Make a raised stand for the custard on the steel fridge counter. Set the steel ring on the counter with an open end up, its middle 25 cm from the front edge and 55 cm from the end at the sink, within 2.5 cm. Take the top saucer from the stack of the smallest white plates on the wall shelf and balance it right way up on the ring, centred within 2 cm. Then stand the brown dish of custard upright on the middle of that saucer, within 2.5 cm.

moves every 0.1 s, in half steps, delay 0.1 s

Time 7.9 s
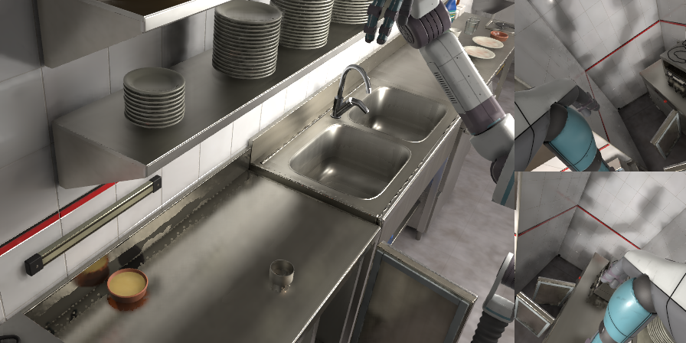C534 R578594536500600500447500415119t521486652i530630654m506630655e625618631 L633582435500600500553500585119t521514652i530370654m506370654e718610491

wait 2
R496504500
R492512498
R486520497501502498500
R479528498501504498500e482516500
R470534497502504496500e478522500
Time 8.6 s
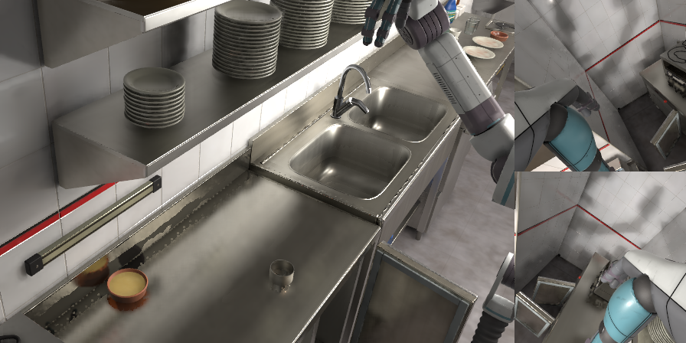C534 R577596536501600500447501415119t521486652i530630654m506630655e624619631 L633582436500600500553500585119t521514652i530370654m506370654e718610491

R466544497504504497500e473528500 Le500500500
R462550495504504497500e472532502
R460560496504506497500e468538502 Le504494504
R455566496502506496500e467544504
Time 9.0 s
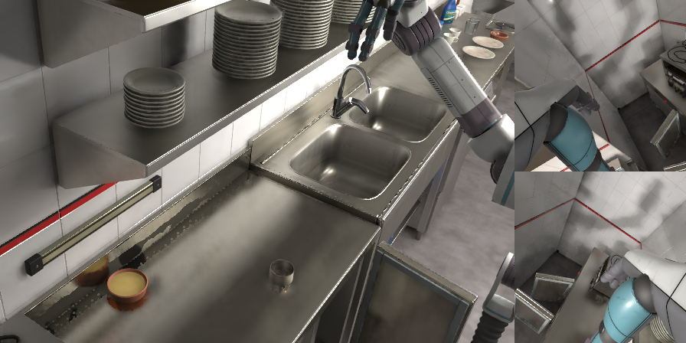C534 R571604535502600502444503417119t521486652i530630654m506630655e619625631 L633582436500600500553500585119t521514652i530370654m506370654e718610490

R453574497502506496500e464550505
R453582497504506497500e462556506
R448588497504508497500e460560505 Le496504496
R446596496504508497500e459566506
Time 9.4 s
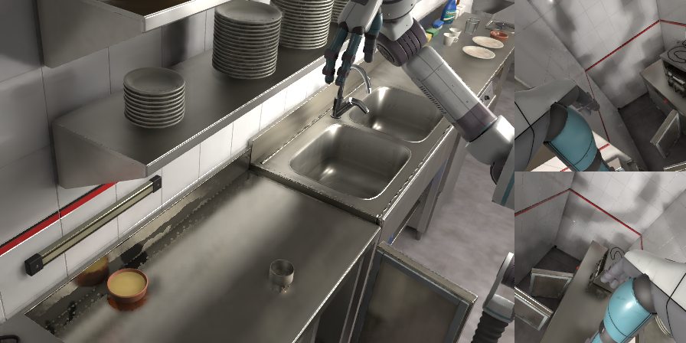C534 R562618534505600504441506420119t521486652i530630654m506630655e612634632 L633582436500600500553500585119t521514652i530370654m506370654e719609491

R448602497504510497500e461572507 Le497504496
R450608498504510497500e462576508
R453614499504510497500e464582509
R456616503502510496500e466586510
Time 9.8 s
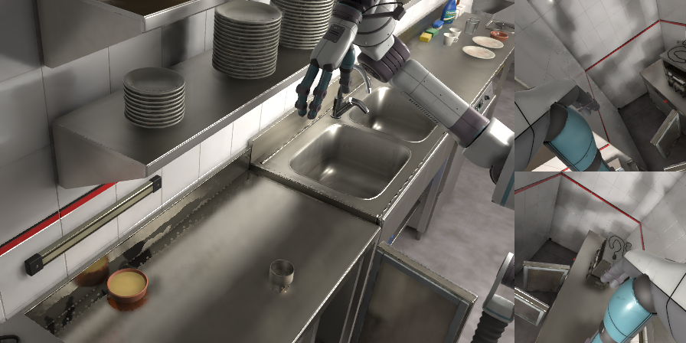C534 R551639534507600506435510424119t521486652i530630654m506630655e604649633 L633582435500600500553500585119t521514652i530370654m506370654e718610490

R458620504502510496500e470590512 Le501498503
R460624505503510499500e475596514
R464628505503512499500e480598514
R470628507501512498500e483602516
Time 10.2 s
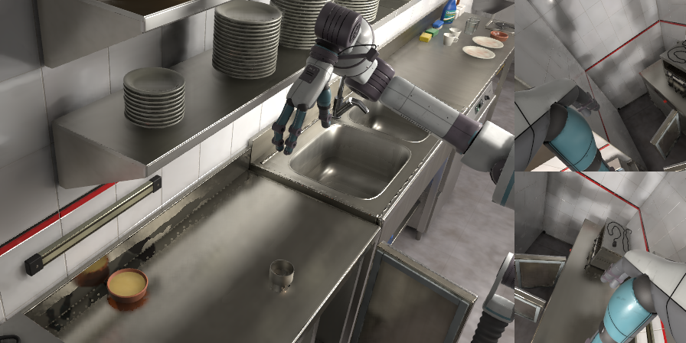C534 R543664535510599507430512429119t521486652i530630654m506630655e597667636 L633582436499600501553500585119t521514652i530370654m506370654e718610491

R474628512500512500500e489604517
R480626514500512500500
R485624517500512500500
R488624519499514502500
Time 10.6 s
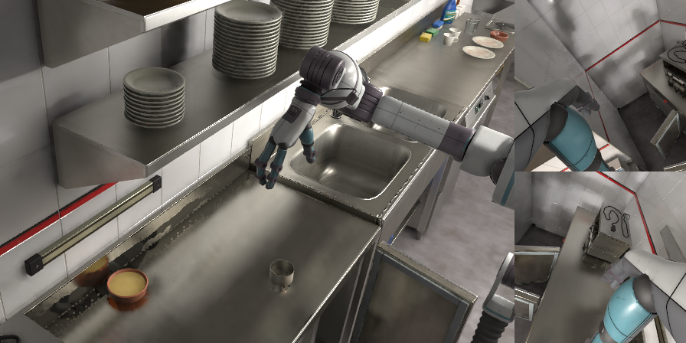C534 R537690537511599506424512436119t521486652i530630654m506630655e595688639 L633582435500600501553500585119t521514652i530370654m506370654e718610491

R492622521499514502500e514606522
R496618522499516502500e522598524
R497612528499516502500e526594524 Le498502499
R499608533498518504500e531598524
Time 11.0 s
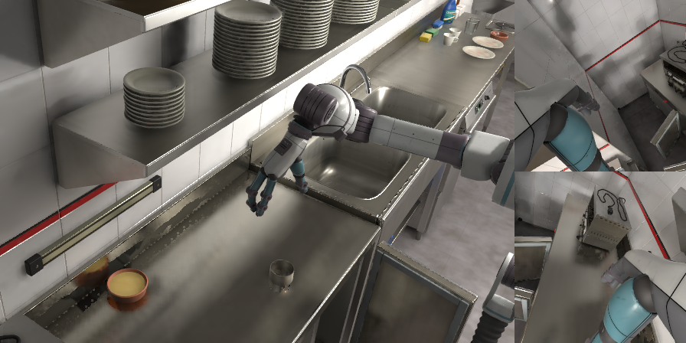C534 R536714541511599504418511444119t521486652i530630654m506630655e598710644 L633582436500600500553500585119t521514652i530370654m506370654e718610490

R499604538501518503500
R503598539501518503500
R505594540501518503500
R507590539500520504500
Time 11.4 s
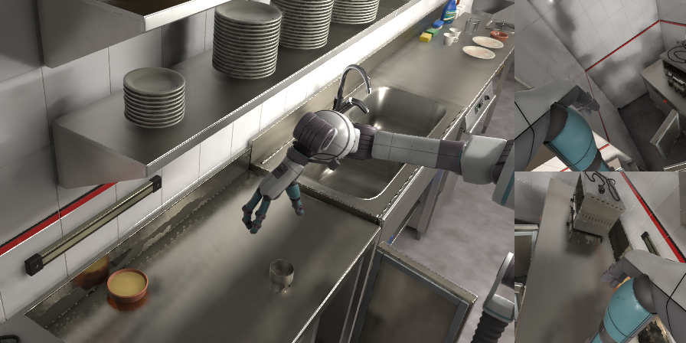C534 R536735548509600503411509455119t521486652i530630654m506630655e604729648 L633582436500600500553500585119t521514652i530370654m506370654e719609491

R509584540500520504500
R514578540500518504500
R515572541501518503500e551570514
R516566539501518503500e550566511
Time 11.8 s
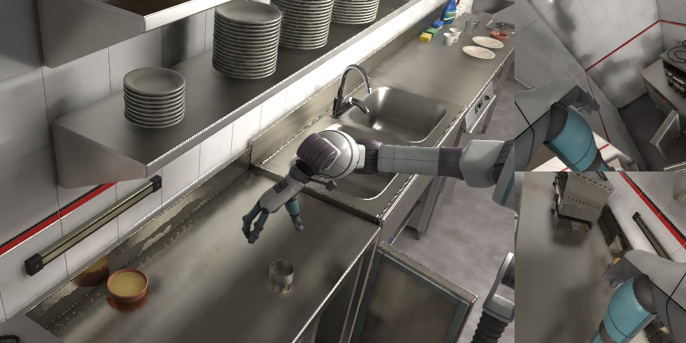C534 R537753557506600501406506467119t521486652i530630654m506630655e615745653 L633582435500600501553500585119t521514652i530370654m506370654e719609491

R515562537501516503500e550560511 Le500500500
R516558535501514503500e549552513
R517548533500514504500e547546512
R518542531500514504500e544540510
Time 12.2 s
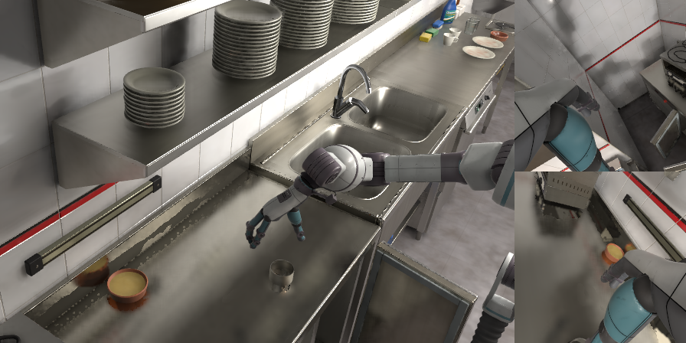C534 R541766564504600500402504478119t521486652i530630654m506630655e625758655 L633582435500600500553500585119t521514652i530370654m506370654e718610490

R518538531501514503500e540536509
R517534529501512503500e537530507
R514530522501510503500e533526505 Le497504496
R513526520501508503500e529522505
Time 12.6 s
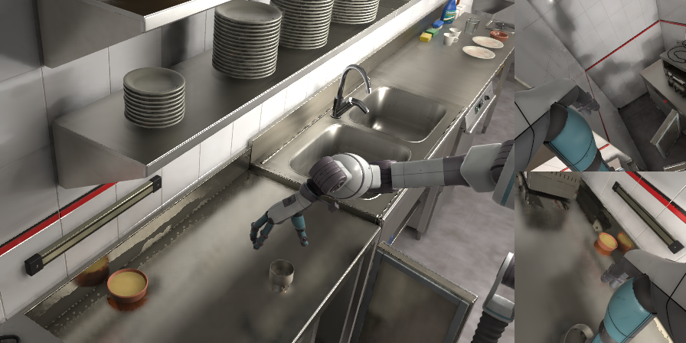C534 R544773571502600499401502488119t521486652i530630654m506630655e634765657 L633582436500600500553500585119t521514652i530370654m506370654e719609491

R510522516502508501500e523518503
R509516513502506501500 Le498502499
R508510511500504500500
R505508507500502500500
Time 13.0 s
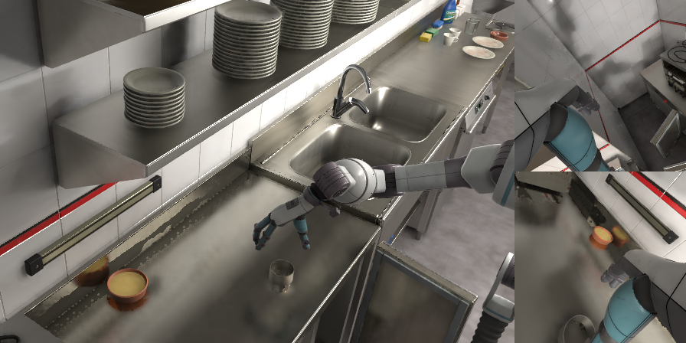C534 R546778574500600500400500494119t521486652i530630654m506630655e639769658 L633582436500600500553500585119t521514652i530370654m506370654e719609491

R501504503
hold
hold
hold
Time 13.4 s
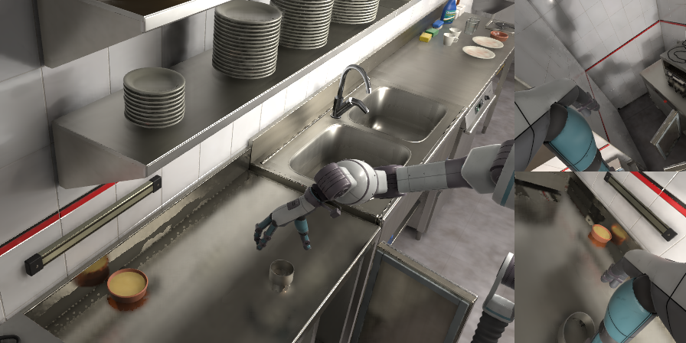C534 R547779575500600500400500494119t521486652i530630654m506630655e640770658 L633582435500600500553500585119t521514652i530370654m506370654e718610491

R503532504t500501501i500499501m500498500
R504566506t500504501i500495501m500495500
R507594508t500505501m500495500
R505594507t500505501i500497500m500495500
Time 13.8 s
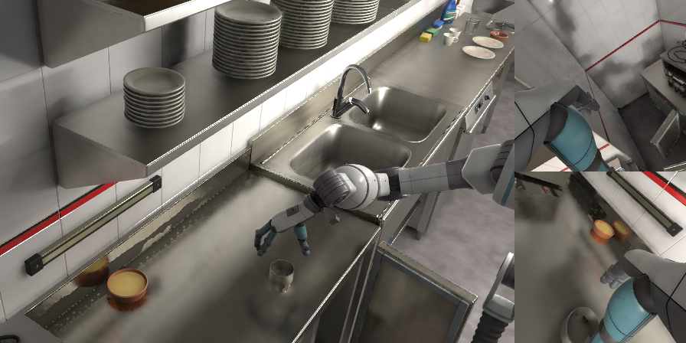C534 R547787576500600500400500494117t521488652i530624655m506627654e643772658 L633582435500600500553500585119t521514652i530370654m506370654e718610491

R505586507t500505501i500501499m500495500e542524505
R504570506i500502498m500495500e533516505
R504554504i500500498m500495500e526514502 Le500500500
R504542502e520512501
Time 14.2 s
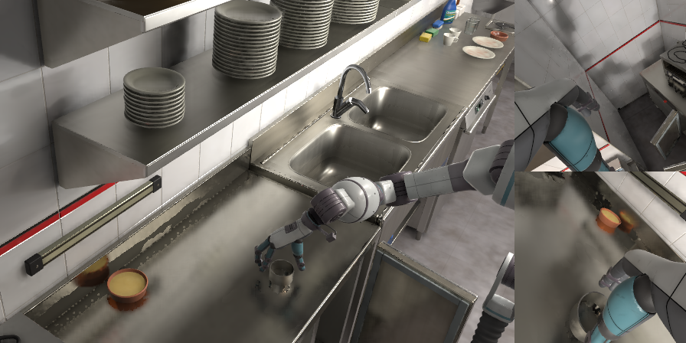C534 R548803577500600500400500494105t521494654i529617657m506621654e651777659 L633582436499600500553500585119t521514652i530370654m506370654e718610490

R502524501t500500499i500502498
R501508503t500501499i500502499
Rt500503499i500500499
R500500500t500504501i500497500m500498500
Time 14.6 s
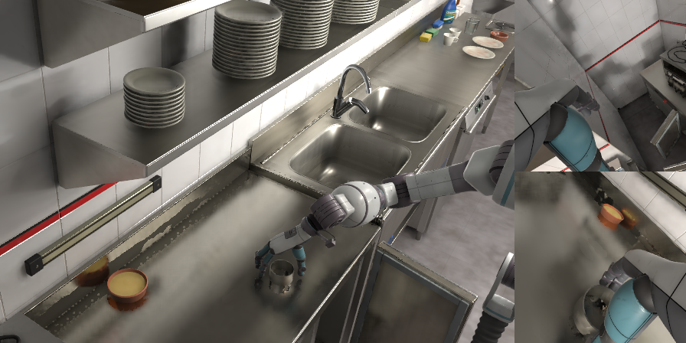C534 R549808578500600500400500494103t521496653i530619655m506619654e654779659 L633582436500600500553500585119t521514652i530370654m506370654e718610491

Rt500501500i501500500
Rt500503500i500497500m500495500
Rt500506500i500494500m500493500
Rt500509500i500491500m500490500
Rt500511500i500490500m500489500
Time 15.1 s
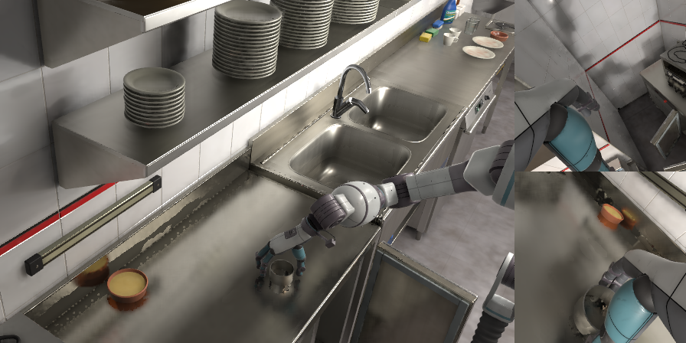C534 R549808578500600500400500494090t521502654i530613655m506612654e654779659 L633582435500600500553500585119t521514652i530370654m506370654e718610491

Rt500510500i500489500m500489500
Rt500510500i500490500m500495500
Rt500507500i500495500m500495500
Rt500501500i500499500m500499500
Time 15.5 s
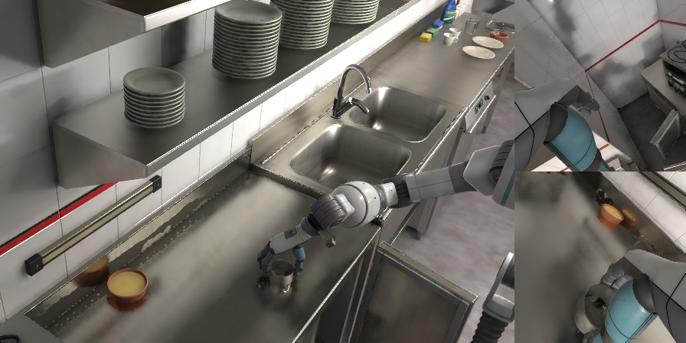C534 R549808578500600500400500494070t521512654i530602655m506601655e654779659 L633582435500600500553500585119t521514652i530370654m506370654e718610491

Rt500507500i500495500m500497500
Rt501514499i500490499m500495499
Rt501515499
Rt501517499i500488499m500493499
R500492500t501517498i499488499m500493499
R496482498
R478470491
R454464484
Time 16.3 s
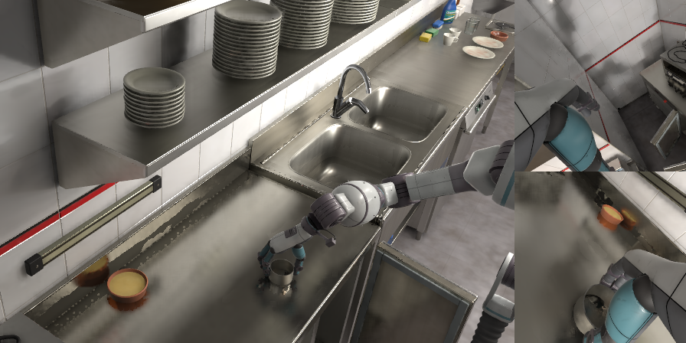C534 R548806577500600500400500494067t522513653i530601655m505599654e653779659 L633582436500600500553500585119t521514652i530370654m506370654e718610491

R427470475
R410484469
R401496465
R401500465
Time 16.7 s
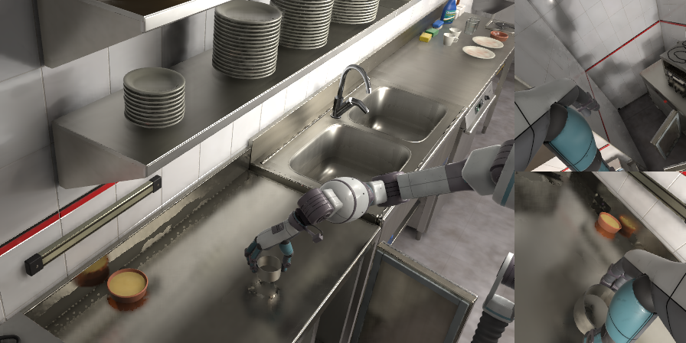C534 R536801573501600500400501494067t522513653i530601655m505599654e640775653 L633582436499600500553500585119t521514652i530370654m506370654e718610491

R415508469e437476460
R432514475e453482468
R462514486e476492481
R485506495
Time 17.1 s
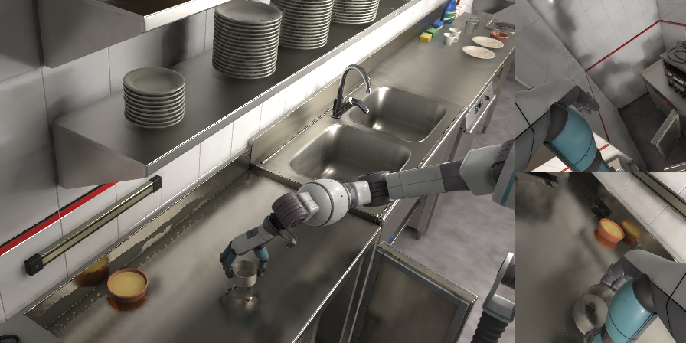C534 R518803567501600500400501494067t522513653i530601655m505599654e627770645 L633582435500600500553500585119t521514652i530370654m506370654e718610491

hold
R502498501499502502500
hold
hold
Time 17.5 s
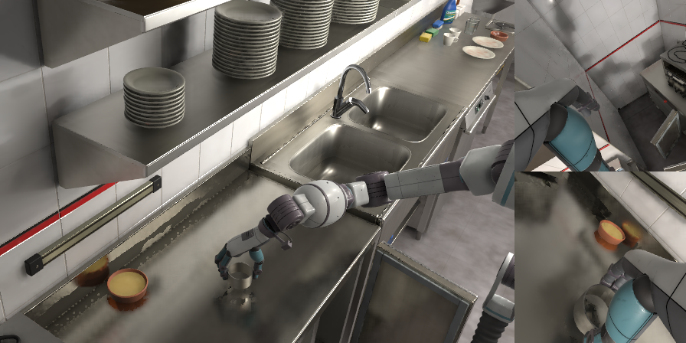C534 R516803566500600500400500495067t522513653i530601655m505599654e626770644 L633582436500600500553500585119t521514652i530370654m506370654e719609491

R500510500
R500518500
R500524500
R500520500t500513499i500491499m501495499
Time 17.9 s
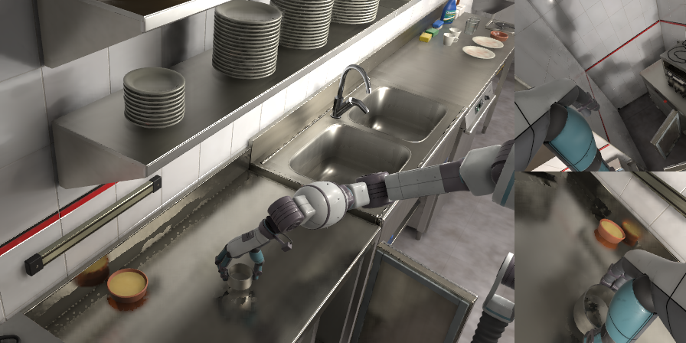C534 R516805566500600500400500495067t522513653i530601655m505599654e626770644 L633582435500600500553500585119t521514652i530370654m506370654e719609491

R500512500t500504500i500497500m500498500
R500504500t500499500i500501500m500501500
hold
Ri500501500m500501500
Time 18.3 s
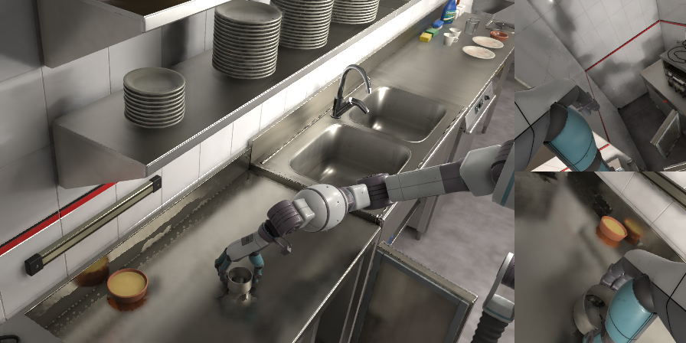C534 R516808566500600500400500495069t522512653i530602655m505599655e627771644 L633582436500600500553500585119t521514652i530370654m506370654e719609491

Rt500499500i500501500m500501500
Rt500497500i500503500m500503500
Rt500494500i500507500m500509500
Rt500492500i500509500m500511500
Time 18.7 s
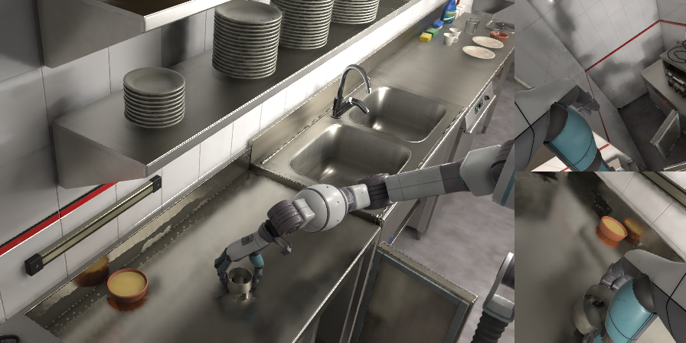C534 R516808566500600500400500495072t522510653i530604655m505601654e627771644 L633582436500600500553500585119t521514652i530370654m506370654e719609491

Rt500493500i500508500m500510500
hold
hold
R500498500i500501500m501502500
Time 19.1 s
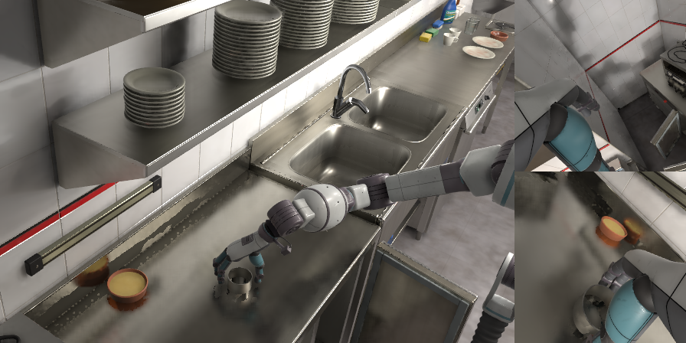C534 R516808566500600500400500495092t521502653i530614655m505613655e627771644 L633582436500600500553500585119t521514652i530370654m506370654e719609491

R500488500t500496500i500504500m501505500
R500476500t500499500i500502500m500502500
R500464500t500496500i500504500m500504500
R500458500t500498500i500502500m500502500
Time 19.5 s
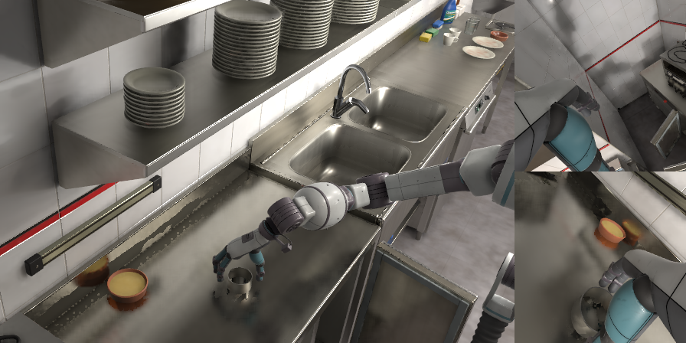C534 R516805566500600500400500495097t521499653i530616655m506617655e627771644 L633582436500600500553500585119t521514652i530370654m506370654e719609491

R500446500t500495500i500505500m500505500
R501434498t500499500i500501500m500501500
R500424500t500496500i500504500m500504500
R500430500t500494500i499504501m500506500e479470505
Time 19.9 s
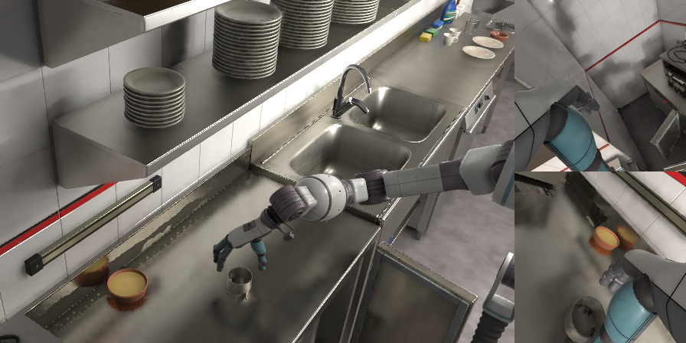C534 R516793566500600500400500495105t521495653i530620655m506620655e624768644 L633582436500600500553500585119t521514652i530370654m506370654e719609491

R500456500t500493499i500507499m500508500
Rm500505500
hold
Ri500501500
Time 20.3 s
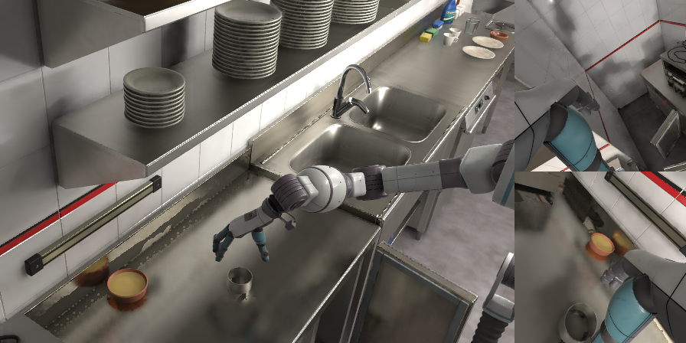C534 R516785566500600500400500495119t521488652i530627654m506628655e621764645 L633582435500600500553500585119t521514652i530370654m506370654e718610491

hold
Rt500496499i500506498m500503499
Rt500486494i499514493m500512494
Rt500476486i500525483m500517489
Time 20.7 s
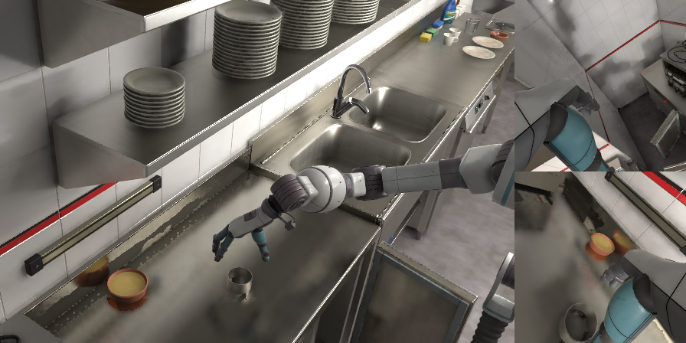C534 R516785566500600500400500495119t521486652i530631653m506630654e621764645 L633582436500600500553500585119t521514652i530370654m506370654e718610491

Rt500474482i500524481m500526482
Rt499481484i500516486m500517486
Rt500491490i500509491m500510491
Rm500506494
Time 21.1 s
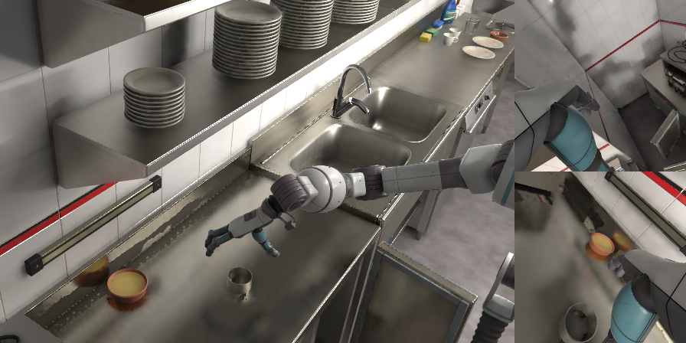C534 R516785566500600500400500495119t521458633i530657634m506655636e621764645 L633582436500600500553500585119t521514652i530370654m506370654e718610491

Rm500505496
hold
Re506522483
Re512544466 Le502500501
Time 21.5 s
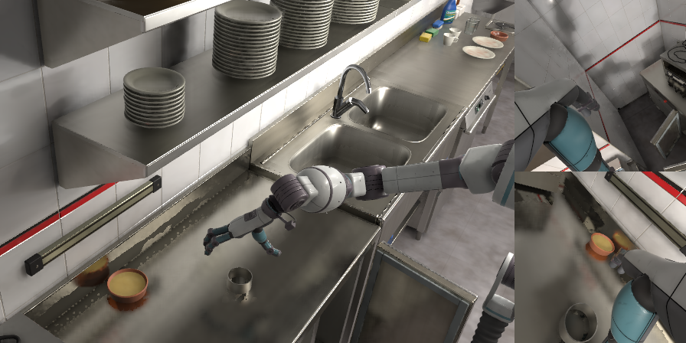C534 R516785566500600500400500495119t522456630i530660631m506660632e621764645 L633582436500600500553500585119t521514652i530370654m506370654e718610490

Re515556452
Re514554449 Le504494504
Re513550446
Re511544450
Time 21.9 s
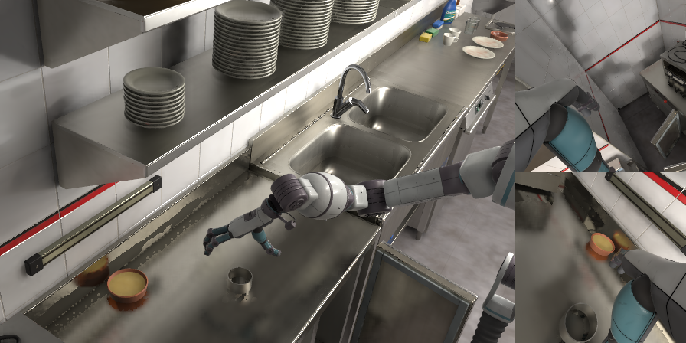C534 R516785566500600500400500495119t521456630i530660630m506660632e624773636 L633582435500600500553500585119t521514652i530370654m506370654e718610490

hold
hold
hold
hold
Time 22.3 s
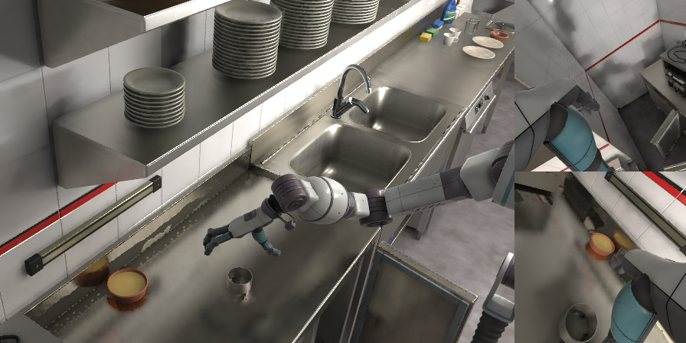C534 R516785566500600500400500495119t521456630i530660630m506660632e625779630 L633582435500600500553500585119t521514652i530370654m506370654e718610491

R506468492500500504500t500501500i500499501m500499501
R512436484501500507500t500502501i500498502m500498502
R518406478500500509500i500498501m500499500
R521398475500500509500t500504503i500496502m500498501
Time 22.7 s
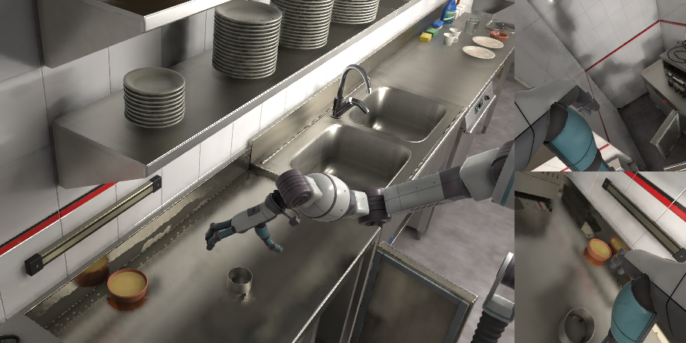C534 R518777564497600500400497495119t521457631i530659632m506659633e624778630 L633582436500600500553500585119t521514652i530370654m506370654e718610491

R524392474500500509500t500503502i500497503m500497503
R522392473500500509500i500499501m500499501
R521392475500500509500i500502500m500500501
R521394475500498509500t500502504i500498502m500497503
